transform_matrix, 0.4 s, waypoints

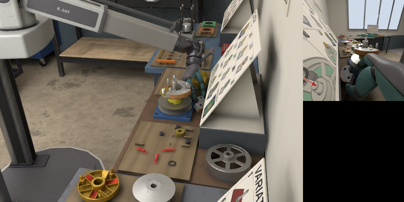R 741 -108 33, 33 -58 -75, -74 -65 17, 21, tips 15 20 122, 15 76 123, 6 36 87, -9 31 78, -18 32 70. Base. Camera 576 -1231 660, -2 87 -50, 100 0 -4
matrix: 0.584 -0.744 0.325 0.741 -0.501 -0.645 -0.577 -0.108 0.639 0.174 -0.749 0.033; gripper: 0.021; thumb: 0.015 0.020 0.122; index: 0.015 0.076 0.123; middle: 0.006 0.036 0.087; ring: -0.009 0.031 0.078; little: -0.018 0.032 0.070
base: 0.000 0.000 0.000

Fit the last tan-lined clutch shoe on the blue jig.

matrix: 0.585 -0.742 0.327 0.743 -0.500 -0.648 -0.575 -0.112 0.639 0.173 -0.750 0.027; ring: -0.009 0.031 0.077; little: -0.018 0.032 0.071
